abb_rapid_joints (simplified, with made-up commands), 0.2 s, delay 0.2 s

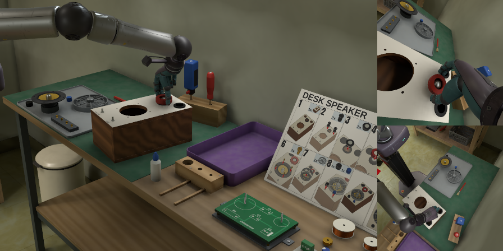R joints 50 85 54 44 -19 70 -98, 631 -234 151, 1 1 -100, 34 94 1, 67, tips 15 6 125, 23 88 125, 6 88 126, -10 40 66, -22 39 59. Torso joints 886. Base. Camera -423 -1495 821, 62 66 -43, 73 -68 1
MoveAbsJ [50.2,85.0,53.8,43.8,-19.0,70.0,-98.0], v10, fine, tool0;
g_MoveTo 67.2;
Set_thumb [15.0,6.0,124.5];
Set_index [23.2,88.1,125.1];
Set_middle [6.2,88.2,125.5];
Set_ring [-9.7,40.1,65.8];
Set_little [-21.5,39.5,59.2];
Set_torso [886.4];
Set_base [0.0,0.0,0.0];

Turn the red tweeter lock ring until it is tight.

MoveAbsJ [50.1,85.1,53.7,43.6,-18.9,70.0,-97.8], v10, fine, tool0;
g_MoveTo 56.9;
Set_thumb [15.0,10.0,124.5];
Set_index [24.2,81.1,125.1];
Set_middle [6.2,83.2,125.5];
Set_ring [-9.8,40.0,65.1];
Set_little [-21.4,39.2,59.3];
Set_base [0.0,0.1,0.0];
